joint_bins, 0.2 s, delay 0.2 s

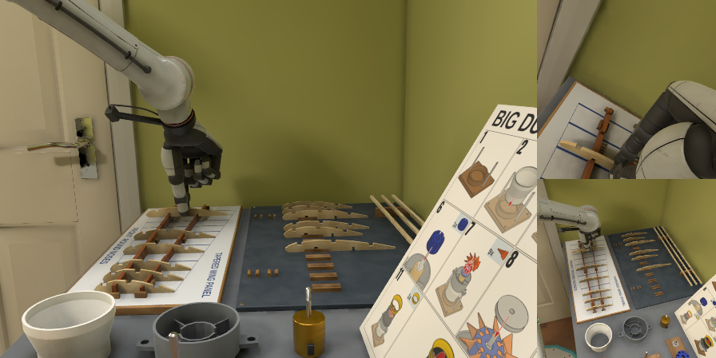R joints -30 17 108 36 42 -89, 510 387 40, -1 1 -100, 27 96 1, 0, tips 22 52 177, 24 72 178, 9 64 89, -15 61 79, -31 60 72. Torso joints 442. Base. Camera 535 -631 288, 15 97 -19, 99 -16 -3

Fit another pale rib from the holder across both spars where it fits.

128 129 129 130 127 126 0 128 128 128 128 128 128 128 128 128 128 128 128 128 128 128 128 128 128 128
